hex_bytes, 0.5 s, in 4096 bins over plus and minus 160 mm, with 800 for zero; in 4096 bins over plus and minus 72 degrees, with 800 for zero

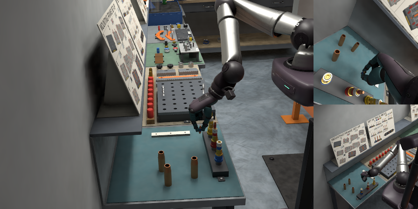R 124 627 1049, -1 100 0, -100 -1 -1, 0, tips 15 36 124, 17 56 126, 6 45 63, -10 42 56, -22 42 51. Base. Camera 753, -3 45 89, 100 6 0

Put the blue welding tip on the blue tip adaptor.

B7D5D46D2800800800FFF800800800800800800800800800800800800800800800800800800
